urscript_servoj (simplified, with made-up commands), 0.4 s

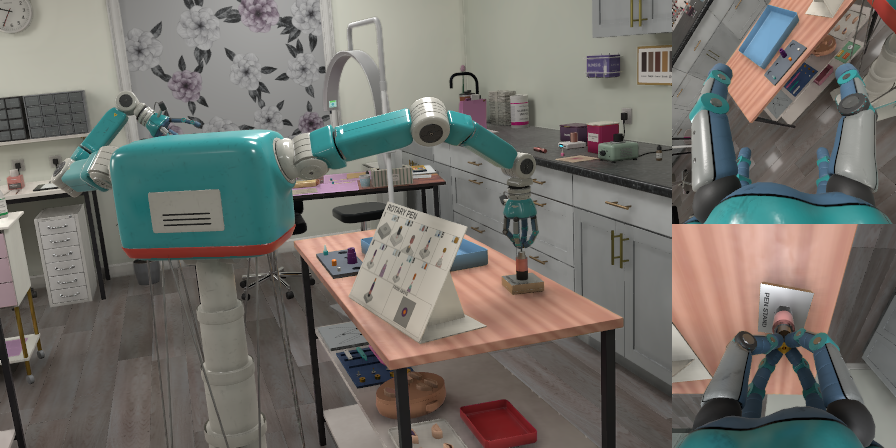R joints 47 106 -101 61 -41 56 -125, 201 -798 126, 1 -1 -100, -29 -96 0, 8, tips 0 -10 121, 10 0 121, 0 11 121, -11 0 121. L joints 50 63 -5 113 -62 89 -101, 389 222 434, 9 -76 -64, -96 -23 14, 126, tips 0 73 123, 73 0 123, 0 -73 123, -73 0 123. Torso joints 532. Base. Camera -1762 -783 658, 95 24 -22, 22 -97 -9
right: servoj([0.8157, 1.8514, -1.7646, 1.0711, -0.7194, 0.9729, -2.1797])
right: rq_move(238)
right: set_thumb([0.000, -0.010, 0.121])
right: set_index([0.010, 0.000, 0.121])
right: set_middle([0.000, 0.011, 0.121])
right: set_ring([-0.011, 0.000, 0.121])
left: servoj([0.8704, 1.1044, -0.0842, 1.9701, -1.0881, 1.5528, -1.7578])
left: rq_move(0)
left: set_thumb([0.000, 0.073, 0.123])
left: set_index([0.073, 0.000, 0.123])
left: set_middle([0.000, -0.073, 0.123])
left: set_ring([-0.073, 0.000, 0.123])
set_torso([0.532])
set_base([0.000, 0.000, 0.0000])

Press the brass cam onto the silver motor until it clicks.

right: servoj([0.7969, 1.8273, -1.7703, 1.0550, -0.6963, 0.9562, -2.1918])
right: rq_move(255)
right: set_thumb([0.000, 0.017, 0.099])
right: set_index([-0.026, 0.000, 0.085])
right: set_middle([0.000, -0.026, 0.085])
right: set_ring([0.026, 0.000, 0.087])
left: servoj([0.8743, 1.1028, -0.0879, 1.9701, -1.0899, 1.5522, -1.7553])
set_base([0.000, 0.000, -0.0001])
